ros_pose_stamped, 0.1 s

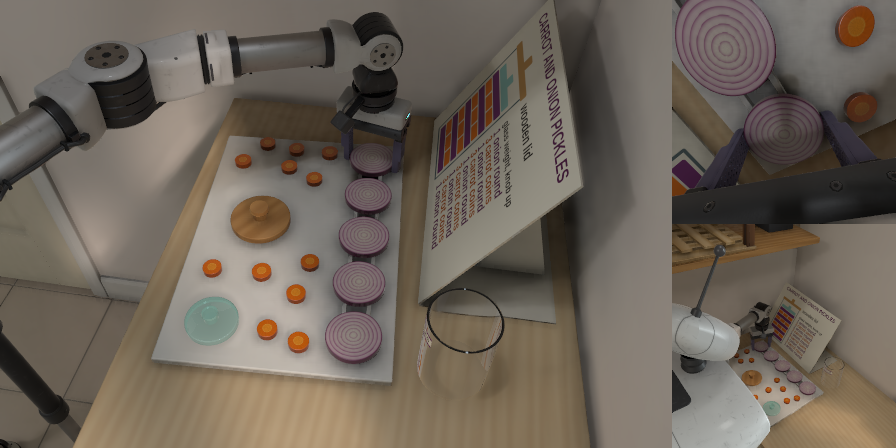R 706 504 29, 1 1 -100, -97 26 -1, 77. Base. Camera 765 -260 717, -11 66 -75, 99 15 -1
pose: {position: {x: 0.7061, y: 0.5042, z: 0.0290}, orientation: {x: -0.609, y: 0.794, z: 0.000, w: 0.009}}
gripper: {position: 0.0771}
base: {forward: 0.0000, left: 0.0000, turn_left: 0.000}

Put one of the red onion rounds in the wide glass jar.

pose: {position: {x: 0.7060, y: 0.5043, z: 0.0293}, orientation: {x: -0.609, y: 0.793, z: -0.001, w: 0.009}}
gripper: {position: 0.0690}
